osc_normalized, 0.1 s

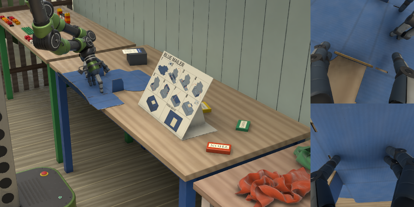R 442 -41 19, 14 1 -99, -1 100 1, 95, tips 0 -57 145, 12 56 145, -12 55 147. L 514 112 36, 19 -68 -71, -96 -29 3, 126, tips 0 75 145, 12 -74 147, -12 -74 147. Base. Camera -486 -2206 995, 47 78 -42, 86 -51 0

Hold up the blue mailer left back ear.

[0.000, 0.000, 0.000, 0.000, 0.000, 0.000, -0.49, 0.000, 0.000, 0.000, 0.000, 0.000, 0.000, 0.000, 0.000, 0.000, -0.034, 0.006, 0.013, -0.009, 0.016, -0.030, -1.00, 0.000, 0.000, 0.000, 0.000, 0.000, 0.000, 0.000, 0.000, 0.000, 0.000, 0.000, 0.000]
